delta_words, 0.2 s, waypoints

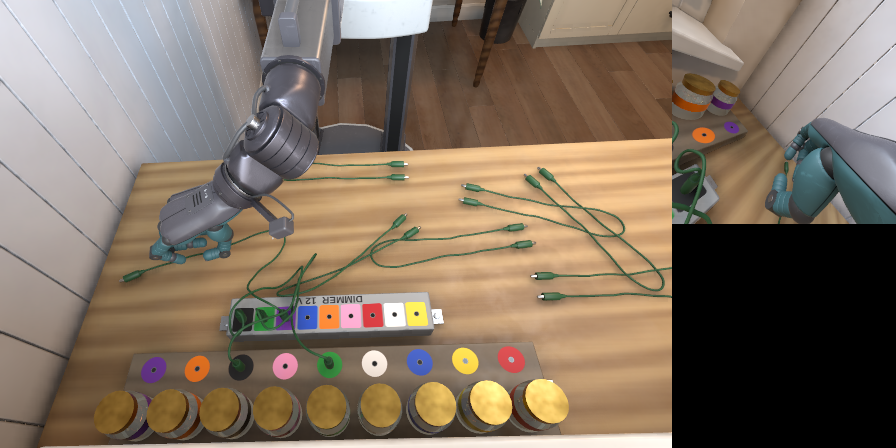R -231 473 261, -27 96 -9, -91 -29 -31, 7, tips 18 29 104, 18 66 105, 6 36 86, -8 31 78, -18 32 70. Base. Camera 582, -4 83 56, 100 5 0

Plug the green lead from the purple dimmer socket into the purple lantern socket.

R left 22 down 1 away 5 tipnear 5 cw 12 tipright 4 open 1t500500500i500500500m500500500r500500500l500500501 B500500500
